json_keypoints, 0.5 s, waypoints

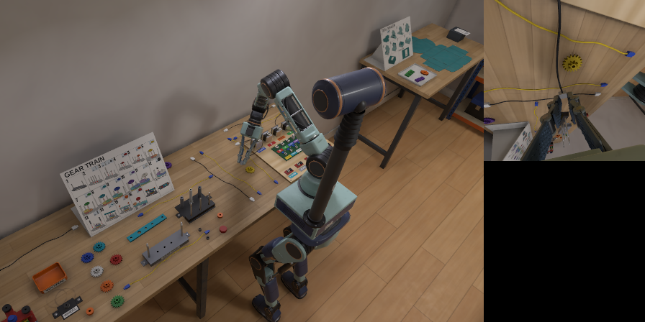R 427 43 84, -27 54 -80, -90 -44 0, 16. Base. Camera -468 1003 1384, 48 -52 -71, -66 -75 9
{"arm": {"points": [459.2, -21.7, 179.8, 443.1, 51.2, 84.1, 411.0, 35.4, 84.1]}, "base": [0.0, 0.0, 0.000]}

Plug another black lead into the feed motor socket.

{"arm": {"points": [451.7, 8.3, 123.7, 439.5, 94.2, 40.2, 420.2, 89.0, 40.0]}, "base": [-0.3, 0.0, 0.000]}
